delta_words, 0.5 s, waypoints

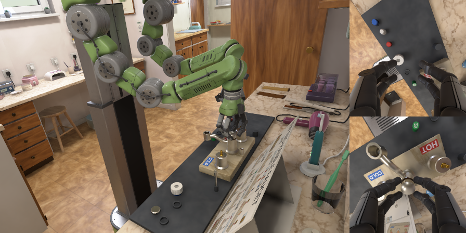R 174 466 774, 0 100 0, 86 0 50, 24, tips 18 -20 146, 18 20 147, -18 20 147, -18 -20 147. L 228 452 1006, 0 100 0, 42 0 -91, 46, tips 19 31 147, 18 -31 147, -18 -31 147, -18 31 147. Base. Camera 593, -4 43 90, 99 10 0

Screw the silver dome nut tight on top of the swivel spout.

R right 0 ccw 65 close 1t500500500i500500500m500500500r500500500 L right 0 open 1t500501500i500499499m500499499r500500500 B500500500
